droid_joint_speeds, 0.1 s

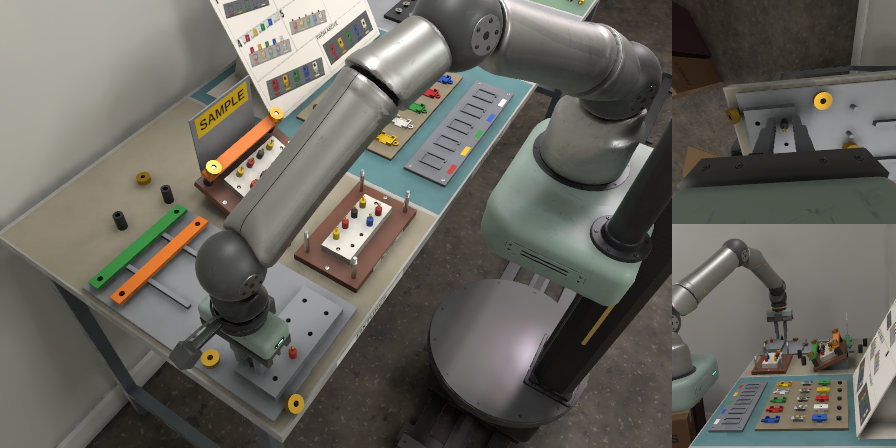R joints -58 57 16 68 -17 57 -13, 299 605 39, 0 0 -100, 100 -1 0, 24. Torso joints 499. Base. Camera 18 841 755, 34 -54 -77, -84 -55 2

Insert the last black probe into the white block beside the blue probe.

[-0.04, 0.01, -0.04, -0.03, -0.03, 0.07, 0.03, 0.92, 0.000, 0.000, 0.000, 0.00]
